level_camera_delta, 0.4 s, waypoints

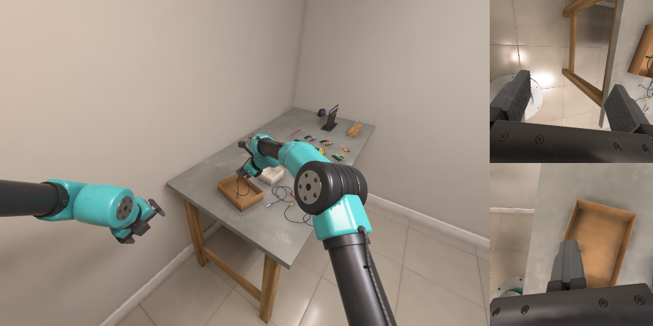R -18 549 726, -65 70 31, 42 -1 91, 0. L -290 480 389, -3 88 47, 68 -33 66, 94. Camera 719, 0 56 83, 100 0 0

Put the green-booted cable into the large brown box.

R480564529500501499501 L500500500
